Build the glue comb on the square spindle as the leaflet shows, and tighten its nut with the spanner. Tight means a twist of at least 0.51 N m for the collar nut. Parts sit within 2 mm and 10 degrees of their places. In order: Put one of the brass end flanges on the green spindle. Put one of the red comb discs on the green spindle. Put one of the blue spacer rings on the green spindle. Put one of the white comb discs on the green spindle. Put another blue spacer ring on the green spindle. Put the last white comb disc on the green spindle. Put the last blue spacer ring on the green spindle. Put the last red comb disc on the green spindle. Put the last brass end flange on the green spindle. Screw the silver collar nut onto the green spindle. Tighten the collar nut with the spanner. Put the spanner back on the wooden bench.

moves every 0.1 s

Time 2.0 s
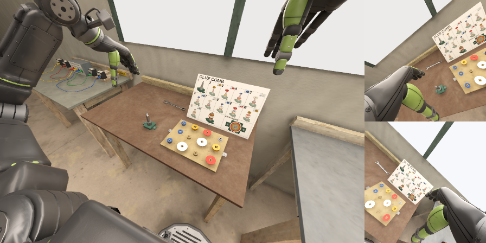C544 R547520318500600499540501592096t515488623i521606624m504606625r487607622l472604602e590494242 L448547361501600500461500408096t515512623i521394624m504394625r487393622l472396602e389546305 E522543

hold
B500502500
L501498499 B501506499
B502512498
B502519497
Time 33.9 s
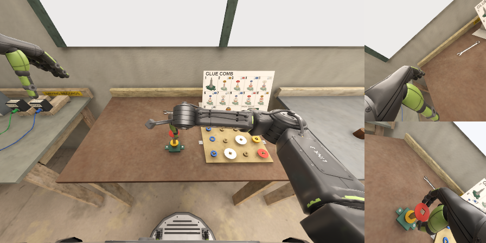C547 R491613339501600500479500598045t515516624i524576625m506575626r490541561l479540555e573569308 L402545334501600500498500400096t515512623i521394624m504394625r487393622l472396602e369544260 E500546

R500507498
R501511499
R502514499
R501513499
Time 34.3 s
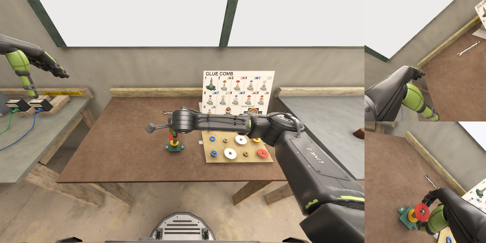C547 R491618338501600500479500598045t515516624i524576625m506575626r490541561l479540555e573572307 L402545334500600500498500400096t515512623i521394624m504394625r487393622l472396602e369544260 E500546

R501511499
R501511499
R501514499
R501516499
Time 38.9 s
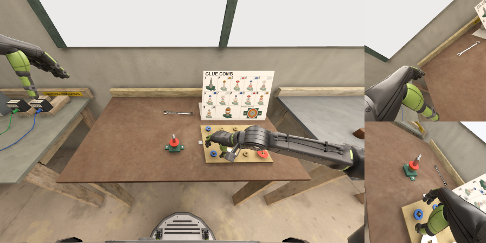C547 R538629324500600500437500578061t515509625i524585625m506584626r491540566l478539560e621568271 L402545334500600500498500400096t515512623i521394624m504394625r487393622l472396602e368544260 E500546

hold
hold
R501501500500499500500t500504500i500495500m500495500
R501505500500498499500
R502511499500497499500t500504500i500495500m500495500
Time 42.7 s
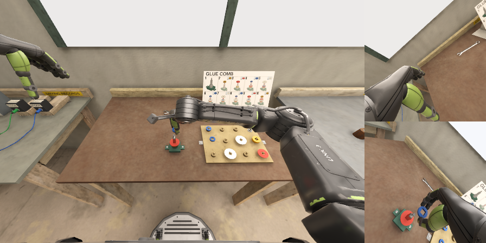C547 R493609341500600500476500597026t515525624i524566625m506566625r490542557l478541552e576566308 L402545334501600500498500400096t515512623i521394624m504394625r487393622l472396602e369544260 E500546

hold
hold
hold
R499503497
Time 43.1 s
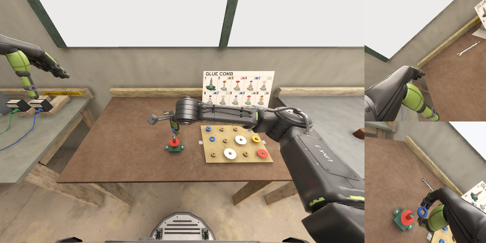C547 R492609341500600500476500597026t515525624i524566625m506566625r490542557l478541552e575567308 L402545334500600500498501400096t515512623i521394624m504394625r487393622l472396602e369544260 E500546

R497506494500500501500
R496506493
R496506494499500501500
R498509496
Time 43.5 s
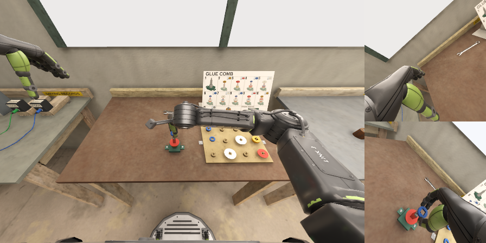C547 R490613338499600499476500597026t515525624i524566625m506566625r490542557l478541552e574569308 L402545334501600500498500400096t515512623i521394624m504394625r487393622l472396602e369544260 E500546

R500511498
R501513499e500504499
R501515499
R501514499
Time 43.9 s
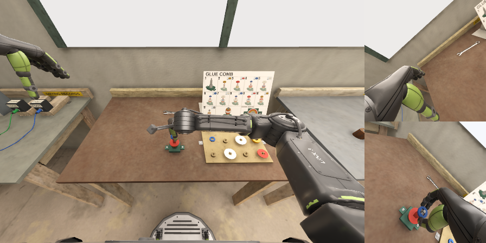C547 R490619338499600499476500597026t515525624i524566625m506566625r490542557l478541552e574571307 L402546334500600500498500400096t515512623i521394624m504394625r487393622l472396602e369544260 E500546

R501513498
R501515499
R501517499
R501514499
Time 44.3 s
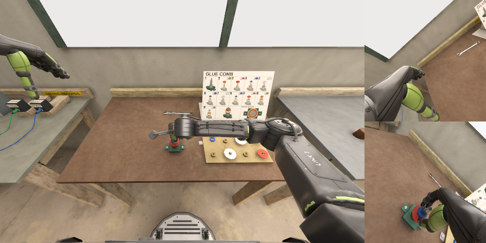C547 R490626338499600499476501597026t515525624i524566625m506566625r490542557l478541552e574576306 L402546334500600500498500400096t515512623i521394624m504394625r487393622l472396602e369544259 E500546

R501509499
R501504499
hold
hold
hold
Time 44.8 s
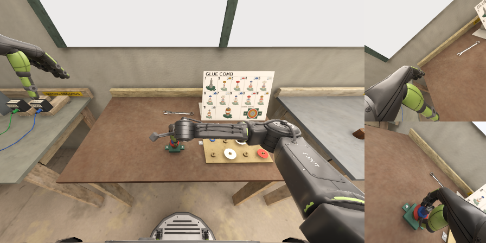C547 R490628338499600499476500597026t515525624i524566625m506566625r490542557l478541552e574577306 L402546334501600500498500400096t515512623i521394624m504394625r487393622l472396602e369544259 E500546

Rt501504499i500498499m500498499
Rt501500500i500499500m500499500
Rt500498500i500502500m500502500
Rt500496500i500504500m500504500
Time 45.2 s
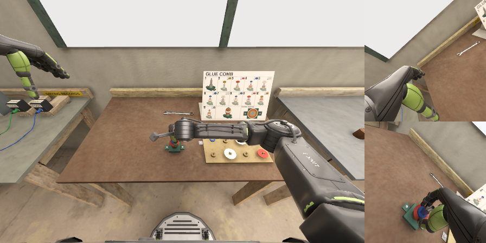C547 R490628338499600499476500597030t515523624i524568625m506567625r490542557l478541552e574577306 L402546334501600500498500400096t515512623i521394624m504394625r487393622l472396602e369544259 E500546

Rt500490500i500512500m500512500r500500502l500500502
Rt500480500i500522500m500522500r500500504l501498503
Rt500485500i500517500m500518500r500499503l500499502
Rr500497504l501498503
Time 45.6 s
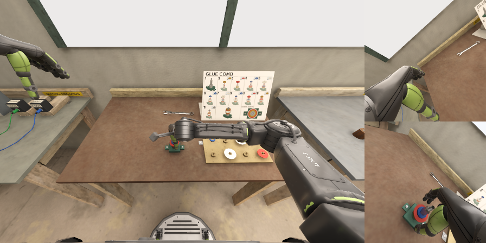C547 R490628338499600499476500597068t515505625i524588626m506588626r490541561l478540555e574577306 L402546334500600500498500400096t515512623i521394624m504394625r487393622l472396602e369544260 E500546

Rr500498504l501498503
hold
Rl500500502
Rr500501502
R501496499
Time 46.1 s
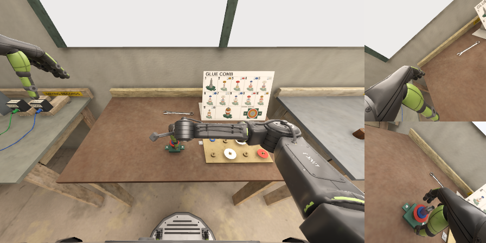C547 R490628338499600499476500597070t515504624i524589626m506589625r490540565l479538558e574577306 L402546334500600500498500400096t515512623i521394624m504394625r487393622l472396602e369544259 E500546

R501491499l500501501
R501482499
R501471499e500483505
R506465498e503478505
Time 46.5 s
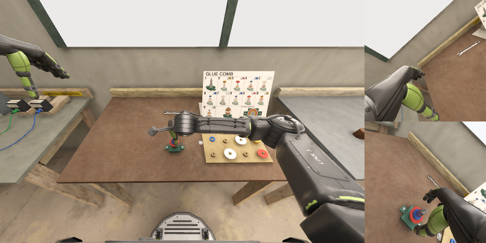C547 R490619338499600499476500597070t515504624i524589626m506590625r490540566l479539559e574573307 L402546334501600500498500400096t515512623i521394624m504394625r487393622l472396602e369544259 E500546

R515466496500502500500
R529477494500505500500
R543493491500508500500
R551505490500509500500
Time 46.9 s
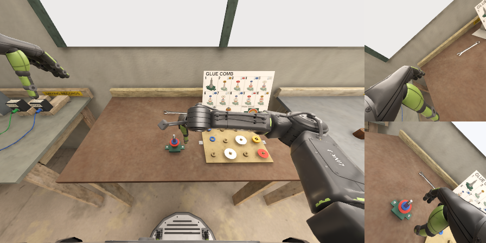C547 R505612335499600500485500599070t515504624i524589626m506590625r490540566l479539559e584568305 L402545334501600501498501400096t515512623i521394624m504394625r487393622l472396602e369544260 E500546

R553509490500510500500e540502479
R552510490500510499500e539500477
R551509490500509499500e537500474
R552511489500509499500e537501470
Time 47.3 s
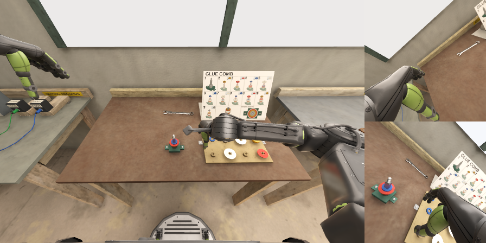C547 R527616331499600500499500600070t515504624i524589626m506590625r490540566l479539559e602569294 L402546334501600500498500400096t515512623i521394624m504394625r487393622l472396602e368544259 E500546

R552512489500510499500
R551514490500510500500
R549517490500510500500
R545519491500509499500
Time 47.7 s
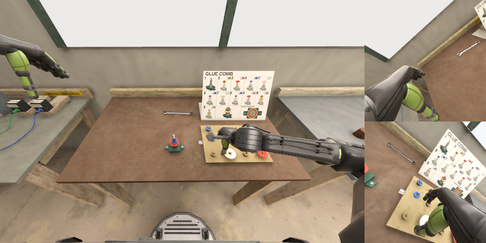C547 R548623326500600500514500599070t515504624i524589626m506590625r490540566l479539559e616570278 L402545334501600501498501400096t515512623i521394624m504394625r487393622l472396602e368544260 E500546

R538519493500508499500
R528515495500506500500
R518510496500503500500
R509506497500502500500
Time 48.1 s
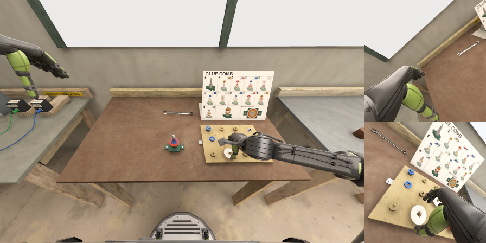C547 R559629324500600500521500598070t515504624i524589626m506590625r490540566l479539559e622570267 L402545334500600500498500400096t515512623i521394624m504394625r487393622l472396602e368544260 E500546

hold
R501500499
hold
hold
R500502499500499500500
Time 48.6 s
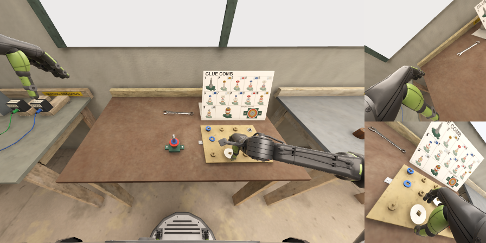C547 R559630324500600500522500598070t515504624i524589626m506590625r490540566l479539559e623570267 L402545334500600500498500400096t515512623i521394624m504394625r487393622l472396602e368544260 E500546

R501506500e499498502
R501511500500499500500
R501514500500499500500
R501513499
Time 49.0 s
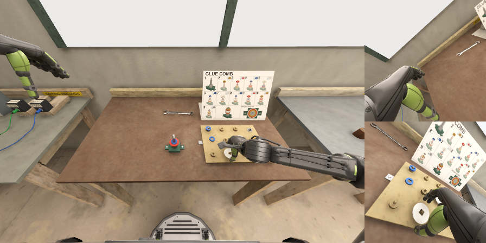C547 R559635324500600500520500598070t515504624i524589626m506590625r490540566l479539559e623570267 L402545334500600500498500400096t515512623i521394624m504394625r487393622l472396602e368544260 E500546

R500508499500499500500
R500503499
R501501499
hold
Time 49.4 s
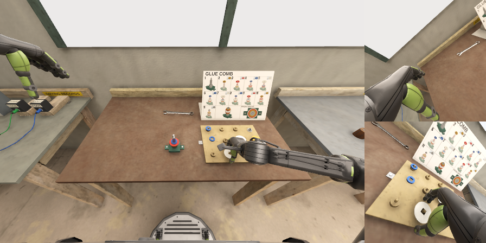C547 R559637324500600500520500598070t515504624i524589626m506590625r490540566l479539559e622571267 L402545334500600500498500400096t515512623i521394624m504394625r487393622l472396602e368544260 E500546

hold
Rt500505500i499496500m500495500
hold
Ri500496500m500495500
Rt500504500i500496500m500495500
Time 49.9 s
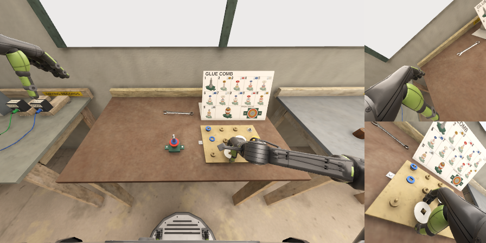C547 R559637324500600500520500598061t515509624i523585626m506585625r490540566l479539559e622571267 L402545334500600500498500400096t515512623i521394624m504394625r487393622l472396602e368544260 E500546

Rt500504500i500495500m500495500
Rt500504500i500495500m500495500
Rt500499500i500495500m500495500
Rt500501500i500499500m500499500
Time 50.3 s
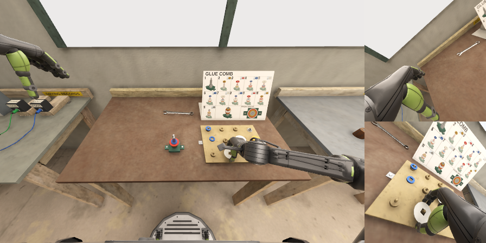C547 R559637324500600500520500598055t515510625i524580626m506580626r490540566l479539559e622571267 L402545334500600500498500400096t515512623i521394624m504394625r487393622l472396602e368544260 E500546

Rt500505500r500500498l500500499
Rr500500497l500500497
Rt500506500i500499500m500498500
Ri500497500m500497499r500500497l501501498
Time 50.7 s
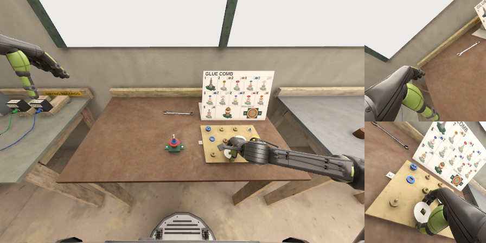C547 R559637324500600500520500598054t515512625i524581626m506581626r491540563l478539557e622571267 L402545334500600500498500400096t515512623i521394624m504394625r487393622l472396602e368544260 E500546

Rr499501498
R500498499l500500499
R500493499
R499487499
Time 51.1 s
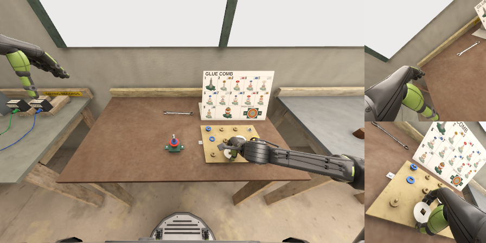C547 R559636324500600500519500598054t515512625i524580626m506580625r490541561l478540556e622571267 L402545334500600500498500400096t515512623i521394624m504394625r487393622l472396602e368544260 E500546

R494478501500499500500
R486471503500497500500
R471473507500494500500
R458478511500492500500
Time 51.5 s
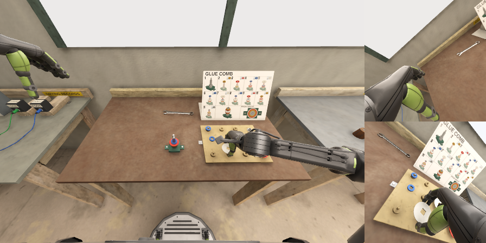C547 R552626326500600500515500599054t515512625i524580626m506580625r490541561l478540555e620569272 L402545334500600501498501400096t515512623i521394624m504394625r487393622l472396602e368544260 E500546

R451482513500491500500e469500542
R450482513500491500500
R451482512500491500500
R451482512500491500500
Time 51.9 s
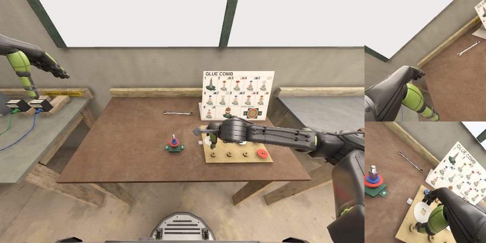C547 R531618332500600499501501600054t515512625i524580626m506580625r490541561l478540555e606570290 L402546334500600500498500400096t515512623i521394624m504394625r487393622l472396602e368544260 E500546

R452482512501491500500
R452482512501490501500e462492527
R452482512500490501500
R453482512500491501500
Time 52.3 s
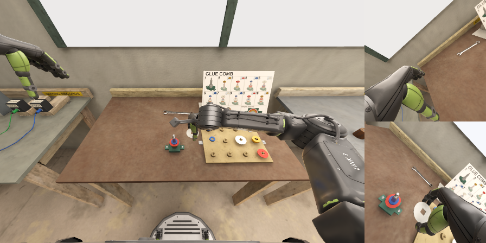C547 R510611339500600500487500599054t515512625i524580626m506580625r490541561l478540555e589567302 L402545334500600500498500400096t515512623i521394624m504394625r487393622l472396602e369544260 E500546

R458485511501492501500
R466491508501494500500
R480500504500496500500
R492507501
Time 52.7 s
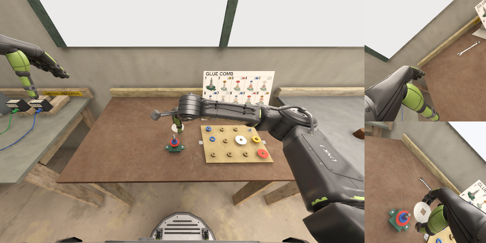C547 R495608343501600500478501597054t515512625i524580626m506580625r490541561l478540555e577565308 L402545334501600500498500400096t515512623i521394624m504394625r487393622l472396602e369544259 E500546

R499506500
R501501499501500501500
hold
hold
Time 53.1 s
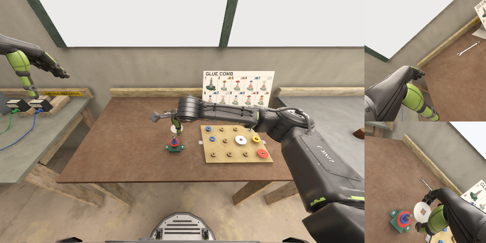C547 R494609343500600500477500597054t515512625i524580626m506580625r490541561l478540555e576567308 L402545334500600501498501400096t515512623i521394624m504394625r487393622l472396602e369544260 E500546

R499501497
R498503494t501505500r500500499
R496505490500499501500
R494506487500498502500e497503500
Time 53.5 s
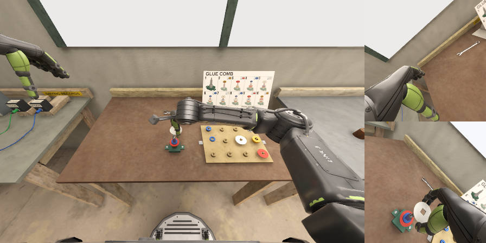C547 R493611341499600500477500597054t516511625i524580626m506580625r490541561l478540555e576568307 L402545334501600500498500400096t515512623i521394624m504394625r487393622l472396602e369544260 E500546

R494506488
R496504492
R499506496
R501510498
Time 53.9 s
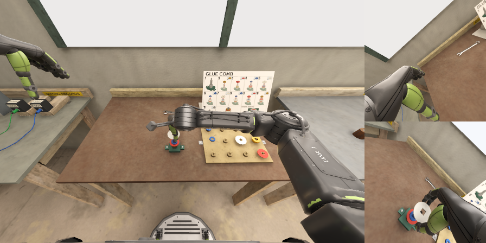C547 R490614338498600500475499597054t516511625i524580626m506580625r490541561l478540555e575569308 L402546334501600500498500400096t515512623i521394624m504394625r487393622l472396602e369544260 E500546

R501513499
R501514499
R501513499
R502513499
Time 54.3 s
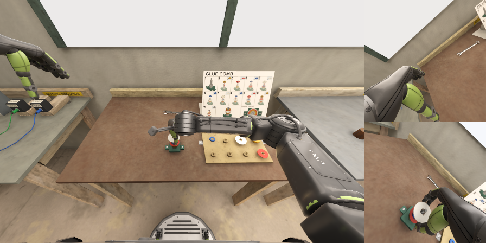C547 R490620338498600500475499597054t516511625i524580626m506580625r490541561l478540555e575573307 L402546334500600500498500400096t515512623i521394624m504394625r487393622l472396602e369544260 E500546

R501514499
R501516499
R501513499
R501509499
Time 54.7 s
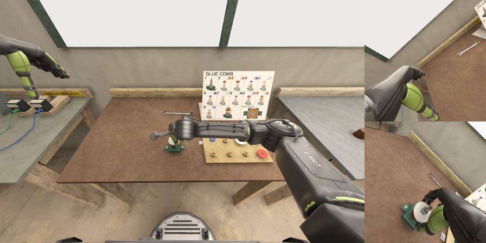C547 R491627338498600500475499597054t516512625i524581626m506580625r490541561l478540555e575577305 L402546334500600500498500400096t515512623i521394624m504394625r487393622l472396602e369544259 E500546

R501504499
hold
hold
Rt500502500i499499500m500499500
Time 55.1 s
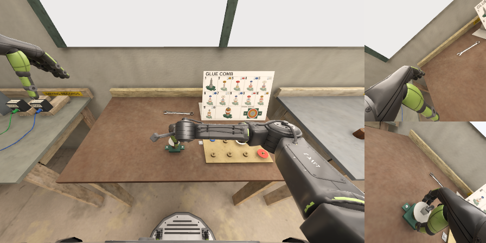C547 R491628338498600500475499597054t516512625i524581626m506580625r490541561l478540555e575578305 L402545334500600500498500400096t515512623i521394624m504394625r487393622l472396602e369544260 E500546

Rt500501500i500500501m500499500
Rt500498500i500502500m500502500
Rt500496500i500504500m500504500
Rt500493500i500507499m500508500r500500501l500500501
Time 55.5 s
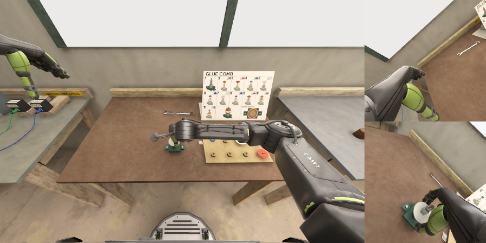C547 R491628338498600500475499597060t516509625i524584626m506583625r490541561l478540555e575578305 L402545334501600500498500400096t515512623i521394624m504394625r487393622l472396602e369544260 E500546

Rt500495500m500506500r500500502l500500502
Rr500499503l501499503
Rr500499503
Rr500500502
Rr500500502l500500501
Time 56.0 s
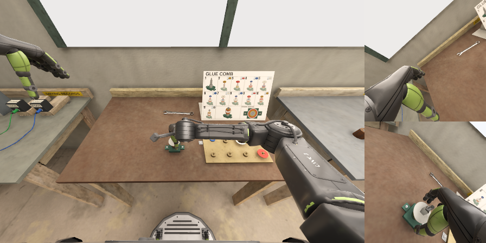C547 R491628338498600500475499597069t516505625i524589625m506588625r490540564l479539558e575578305 L402546334501600500498500400096t515512623i521394624m504394625r487393622l472396602e369544260 E500546

R501496499
R501491499e500494502
R501482498e500488504
R501472498e499483505
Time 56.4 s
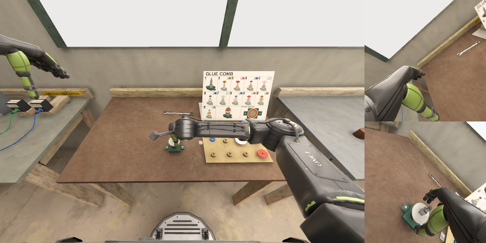C547 R491624338498600500475499597069t516505625i524589625m506588625r490540566l478539559e575575306 L402545334500600500498500400096t515512623i521394624m504394625r487393622l472396602e369544260 E500546

R505466501500502500500
R512466506500506500500
R522478511500510500500t499501500
R530494516500515500500
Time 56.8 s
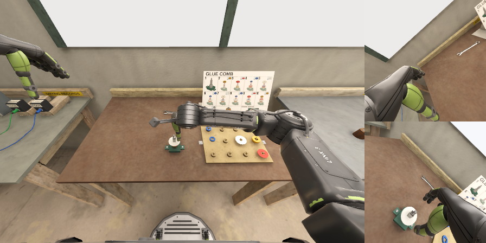C547 R496612341498600501484499599069t515505625i524589625m506588625r490540566l478539559e578568307 L402545334501600501498501400096t515512623i521394624m504394625r487393622l472396602e369544260 E500546

R535505520500517500500
R536509521500518500500e513502495
R536509521500519499500e510501496
R535509520500518499500e508503496
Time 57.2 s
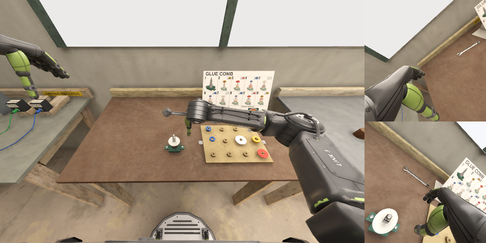C547 R510615350499600501511499599068t515505625i524589625m506588625r490540566l478539559e583569304 L402545334500600500498500400096t515512623i521394624m504394625r487393622l472396602e369544260 E500546

R535511520500518500500e509505495
R535513519500518500500e506505496
R534514519500518500500
R533516518500518500500
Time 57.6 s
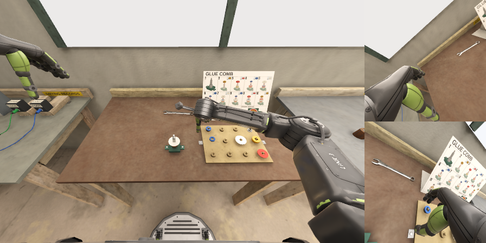C547 R525621358499600501537500593068t515505625i524589625m506588625r490540566l478539559e587572302 L402545334500600501498501400096t515512623i521394624m504394625r487393622l472396602e369544259 E500546

R531517517500517500500
R526516515500515499500
R520513511500512499500
R513508506500508500500
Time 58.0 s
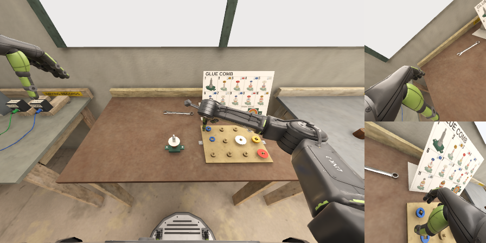C547 R537628365500600500557500582068t515505625i524589625m506588625r490540566l478539559e587575301 L402546334500600500498500400096t515512623i521394624m504394625r487393622l472396602e368544259 E500546

R508504502500504500500
R503501500
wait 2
R501499499
Rt500504500i500494500m500494500
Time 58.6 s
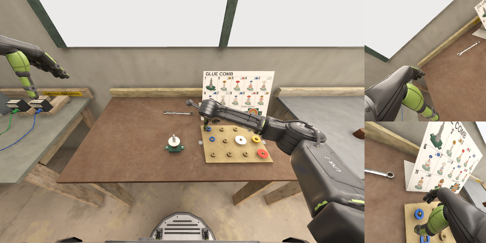C547 R538629366500600500560500580068t515505625i524589625m506588625r490540566l478539559e587576301 L402545334501600500498500400096t515512623i521394624m504394625r487393622l472396602e368545259 E500546

R501500499500498500500t500510500i500488500m500488500
R502501499500496500500i500489500
R503503498500492500500t500508500i500495500m500495500
R503506498501488500500t500502500i500498500m500498500e511498495
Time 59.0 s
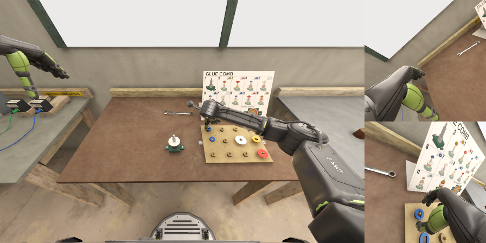C547 R539630366500600500555500584047t515515625i524577625m506577625r490540566l478539559e588576300 L402546334501600500498500400096t515512623i521394624m504394625r487393622l472396602e369545259 E500546

R502510498501488501500t500498500
R503511499500489501500t500502499i500497499m500497499r500500499l501501499
R502511498t500502500i500499500m500500499r500500501l501500501
R501508499500498500500t500502500i500501500m500501500r500500501l500500501
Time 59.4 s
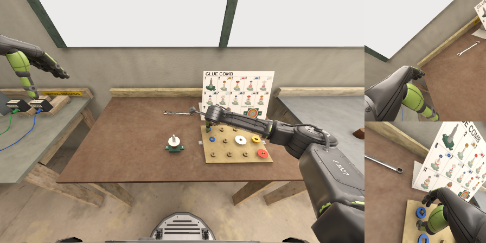C547 R539635365500600500542500591043t515517624i524575625m506575625r490540565l479539559e592577298 L402545334500600500498500400096t515512623i521394624m504394625r487393622l472396602e368545259 E500546

R500504499
hold
hold
hold
Rt500506500i500495500m500495500
